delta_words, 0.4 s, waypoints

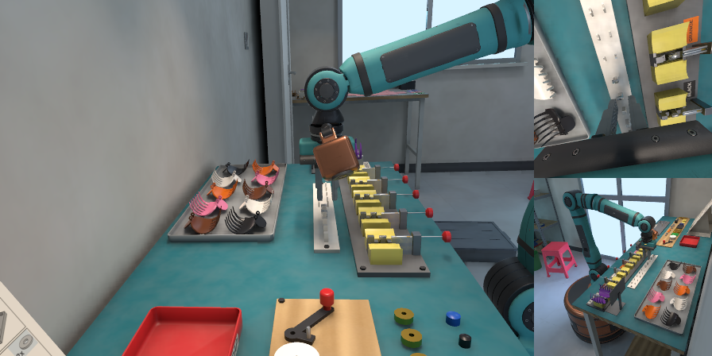R 113 300 840, 0 100 1, 99 0 -10, 20. Camera 365, -2 29 96, 100 5 0

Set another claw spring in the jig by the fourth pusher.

R left 7 down 25 near 3 tipnear 1
